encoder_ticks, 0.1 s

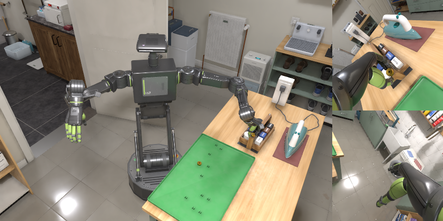R joints 86 57 -40 89 62 -105 27, 521 -397 350, 0 0 -100, 99 -16 0, 96, tips 15 -12 123, 21 106 124, 4 106 125, -13 107 122, -28 104 102. L joints 82 69 -80 83 58 -114 124, 427 558 130, 1 -2 -100, 47 -88 3, 31, tips 15 -24 124, 24 -70 125, 7 -70 125, -10 -40 66, -21 -39 60. Torso joints 434. Base. Camera 1485 -104 1256, -76 10 -64, 12 99 0
3026,2692,1593,3061,2759,856,2350,96,15,-12,123,21,106,124,4,106,125,-13,107,122,-28,104,102,2984,2839,1137,2991,2710,746,3458,31,15,-24,124,24,-70,125,7,-70,125,-10,-40,66,-21,-39,60,434,0,0,2048

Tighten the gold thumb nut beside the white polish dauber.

3026,2692,1593,3061,2759,856,2350,96,15,-12,123,21,106,124,4,106,125,-13,107,122,-28,104,102,2984,2838,1137,2988,2709,747,3456,31,15,-24,124,24,-69,125,7,-70,125,-10,-40,65,-21,-39,60,434,0,0,2048
